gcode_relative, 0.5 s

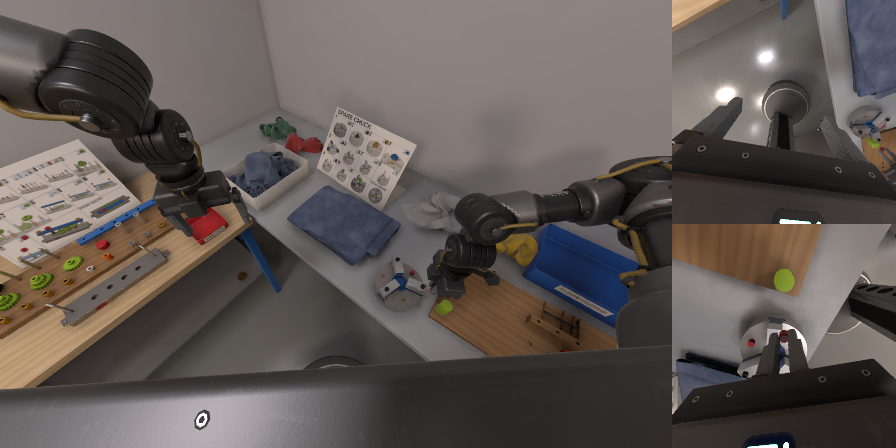R 343 -296 145, 0 0 -100, -98 18 0, 12. L 431 238 369, 0 0 -100, 22 -97 0, 110. Base. Camera 124 -5 761, 60 -3 -80, -6 -100 0

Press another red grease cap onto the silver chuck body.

T1 G91 G1 X-1.5 Y55.9 Z-16.0 A0.2 B0.0 C8.3 S0.0
